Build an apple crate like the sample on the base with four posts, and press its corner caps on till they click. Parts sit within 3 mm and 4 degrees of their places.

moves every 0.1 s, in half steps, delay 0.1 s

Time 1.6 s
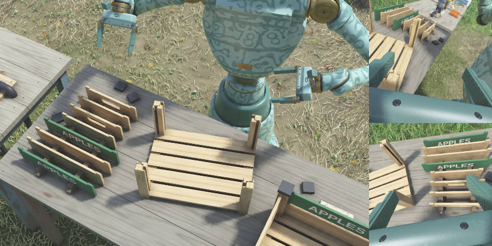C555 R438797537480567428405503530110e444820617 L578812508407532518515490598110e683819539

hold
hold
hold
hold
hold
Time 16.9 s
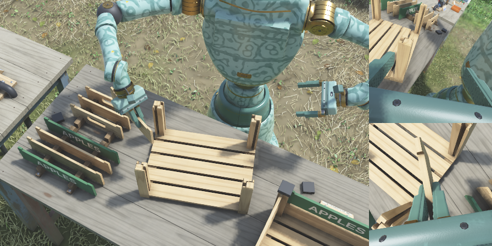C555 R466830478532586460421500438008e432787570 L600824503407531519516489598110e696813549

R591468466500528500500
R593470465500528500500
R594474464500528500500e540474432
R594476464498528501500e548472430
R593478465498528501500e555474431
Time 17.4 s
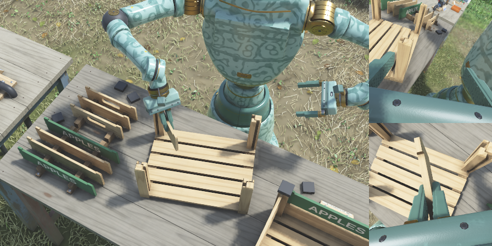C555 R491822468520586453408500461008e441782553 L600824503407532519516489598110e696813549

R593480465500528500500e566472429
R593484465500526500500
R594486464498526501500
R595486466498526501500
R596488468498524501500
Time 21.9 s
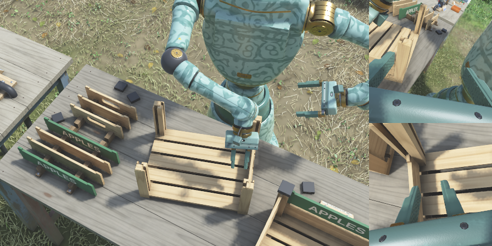C555 R547852451498585447400501506033e492793518 L600824503407531519516489598110e696813549

R413464550502482499500
R412464551502480499500
R413464550503478501500
R413466550503478501500
R413466550502476499500
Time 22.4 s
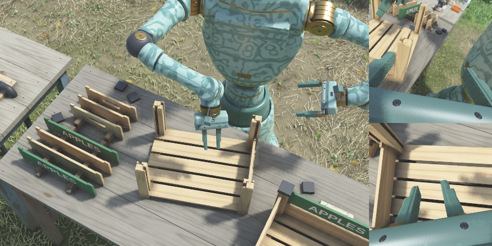C555 R521841466508585448401501485033e457784534 L600824503407531519516489598110e696813549

R412470551502476499500
R411474554501474502500
R411478554501474502500
R411482554502474499500
R409486555502472499500
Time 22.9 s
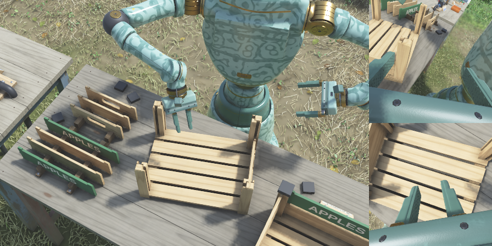C555 R499835478519585451407500464033e440783554 L600824503407531519516489598110e696813549

R409490555502472499500
R409494555502474499500
R409498555502474499500
R407502556502474499500
R409506555502474499500
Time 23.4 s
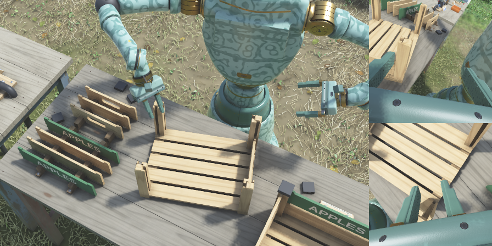C555 R474833493530585458418500442033e429786581 L600824503407531519516489598110e696813549

R409508555502474499500
R409510555500476500500
R409510555500478500500
R411514554502478499503
R410524552503478501500
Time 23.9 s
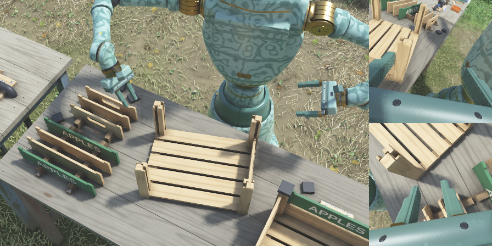C555 R448836508539585465434500425036e428789598 L600824503407531519516489598110e696813549

R419542547501478502500
R432562542500478500500
R452570533500480500500
R476566518501484502500
R490546508501490502500
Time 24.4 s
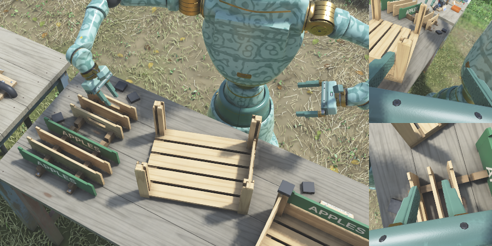C555 R430850519545585474449500414036e428791601 L600824503407531519516489598110e696813549

R497520504
hold
hold
R500524500
R501554502
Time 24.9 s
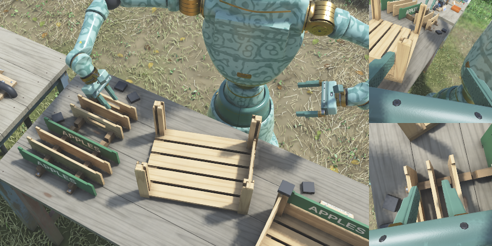C555 R430855519545586475452500412036e428792599 L600824503407531519516489598110e696813549

R501576502e499506482
R499586503e501510472
R499572503e501512472
R500552504
R499526503
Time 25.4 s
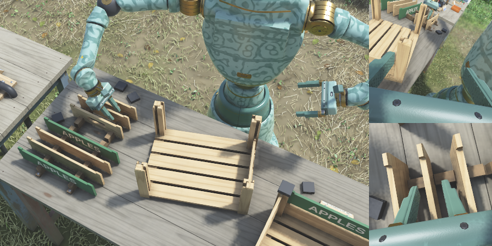C555 R430875519546586476452501412036e428795593 L600824503407531519516489598110e696813549

hold
hold
R500498500498500501463
hold
hold
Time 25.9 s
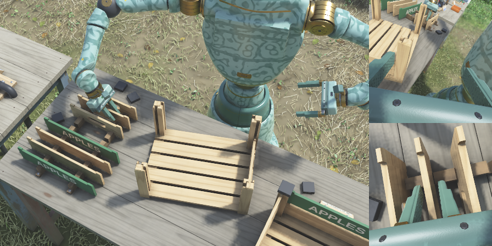C555 R430877519545586475452499412008e428796592 L600824503407531519516489598110e696813549

hold
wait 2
R500470500
R502438499
R500414500
R502400499502502499500
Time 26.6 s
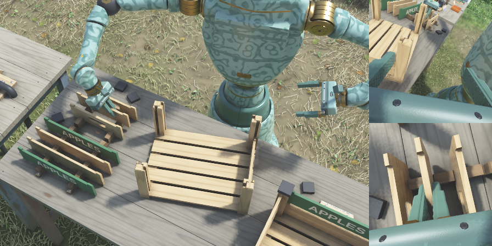C555 R430871519545586475452499412008e428794595 L600824503407531519516489598110e696813549

R504408491502510499500
R510422481500520500500
R523434460500528500500
R538442440500534500500
R546448427501534502500
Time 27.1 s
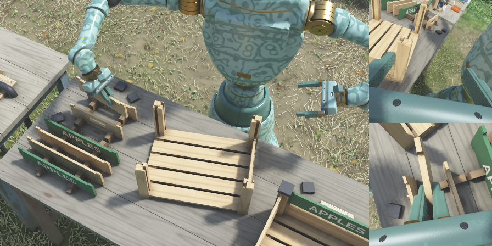C555 R432848515541586469440500420008e428791601 L600824503407531519516489598110e696813549

R548450426499534503500
R546456429498536501500
R540462437498536501500
R536466441500536500500
R534464442500538500500e503478460
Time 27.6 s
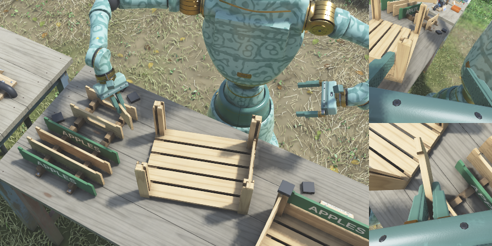C555 R445835496528586457417500444008e428788591 L600824503407531519516489598110e696813549

R533464443498538501500
R534464445498538501500
R537464443500538500500
R539462438498536501500
R544458430499536503500
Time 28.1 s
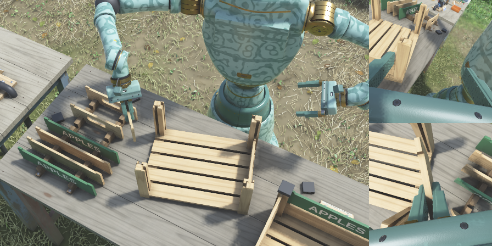C555 R454826480512586450403500477008e431782577 L600824503407531519516489598110e697813549

R547460428501536502500
R544470435498536501500
R533484448498534501500
R518506470498526501500
R508520489500516500500
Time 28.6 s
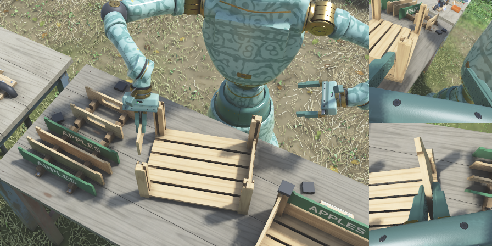C555 R466817462495586449401500510008e440775556 L600824503407531519516489598110e696813549

R502518499500508500500
hold
hold
hold
R496516502499500498500
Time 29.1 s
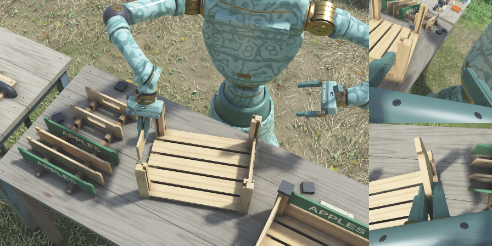C555 R467820460491586449402500518008e442776553 L600824503407531519516489598110e696813549

R496534502
R498536501499500498500
R499530503
R501536502
R501554502e499516498
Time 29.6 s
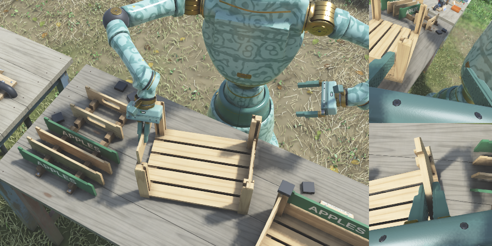C555 R466828460492585449402501518008e441780554 L600824503407531519516489598110e696813549

R501578502
R499594503
R499602503
R501602502
R502598504
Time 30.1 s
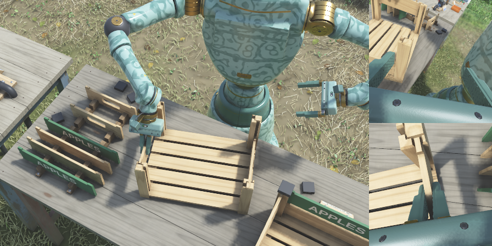C555 R466850460492586449402501518008e441789552 L600824503407531519516489598110e696813549

R502586504
R499564503
R501540502
R501518502
R501504502
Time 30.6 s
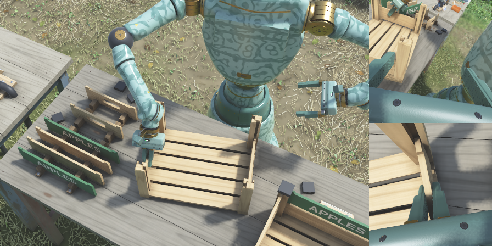C555 R466871460491585449402501518008e443800550 L600824503407531519516489598110e696813549

R501500502500500500500
hold
R501502502500500500526
hold
hold
hold
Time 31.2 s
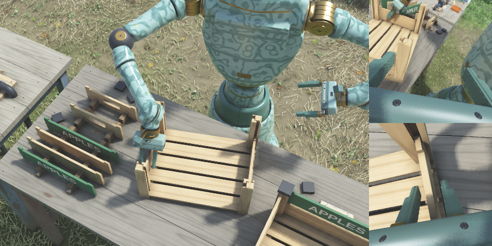C555 R467872460492585449402501518034e443800550 L600824503407531519516489598110e696813549

R498492501
R498470501
R498448501500498500500e493468504
R497442504500490500500
R493448508499480498500
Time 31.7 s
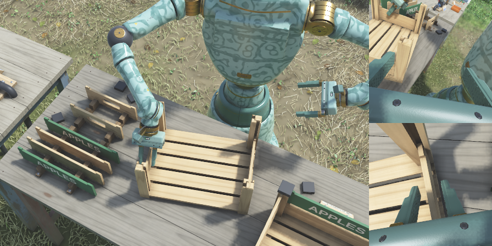C555 R466866460492585448402501518034e442797551 L600824503407531519516489598110e696813549

R482464521499472498500
R471478534497466499500
R459486545496464497500
R453488551498464496500
R450492555498464496500
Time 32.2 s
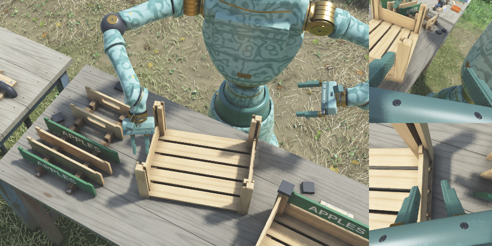C555 R460857467506584446400502491034e435793564 L600824503407531519516489598110e696813549

R450494555498464496500
R455496550497464499500
R462498546497464499500
R465498544499464498500
R464496543498464496500
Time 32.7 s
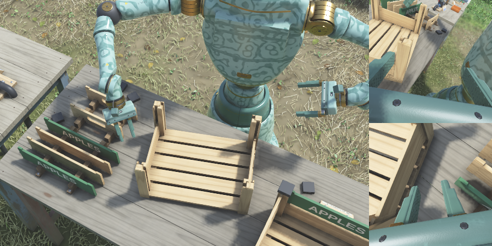C555 R447855481525582449409502458034e430793579 L600824503407531519516489598110e696813549

R462496544496464497500
R462496544497464499500
R462496546497464499500
R459496550496464497500
R454496553497464499500
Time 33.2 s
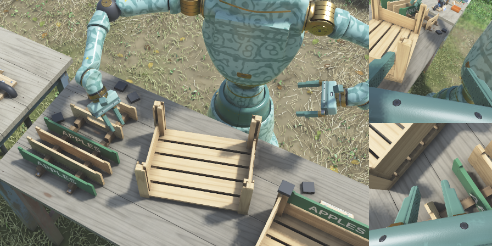C555 R436855494541581458428501431034e429794585 L600824503407531519516489598110e696813549

R450496555497464499500
R456496549499470498500
R463498541499478498500
R479498523
hold
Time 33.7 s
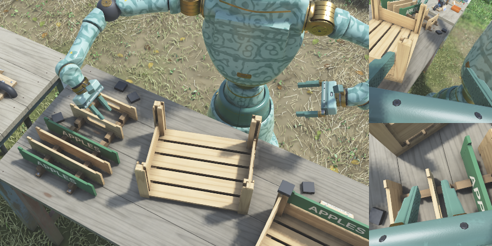C555 R423854508553579470451500413034e429794586 L600824503407531519516489598110e696813549

hold
hold
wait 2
R500500500
hold
hold
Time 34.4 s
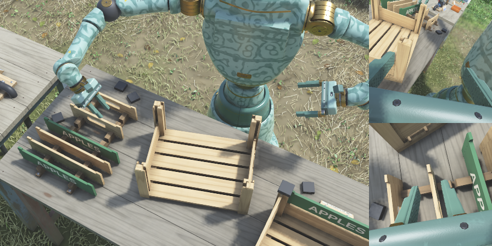C555 R423854508553580471451500413034e429794585 L600824503407531519516489598110e696813549

R499526503501498502500
R499556503
R499578503
R500588504
R499574503e508524473
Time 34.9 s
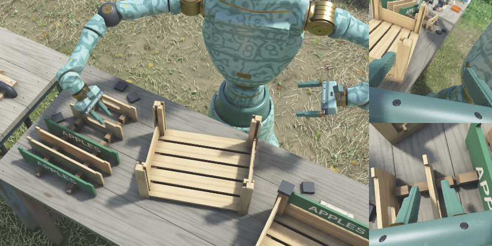C555 R423867508553580472452500412034e429798582 L600824503407531519516489598110e696813549

R499552503
R500526500
hold
hold
R499498503500500500466
hold
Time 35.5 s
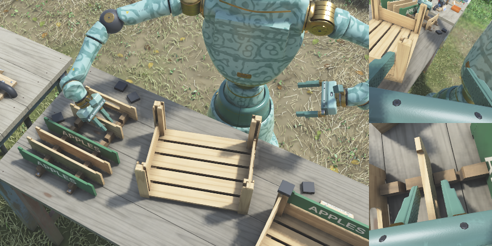C555 R423877508553580471452500412034e431803578 L600824503407531519516489598110e696813549

hold
hold
hold
hold
R500472500
R500440500
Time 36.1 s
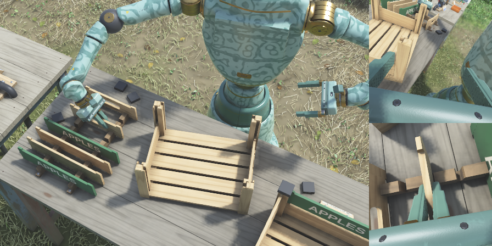C555 R423875508553580471452500412008e430801579 L600824503407531519516489598110e696813549

R502414499
R504400498500502500500
R516400491500506500500
R532410483500512500500
R555424472500516500500
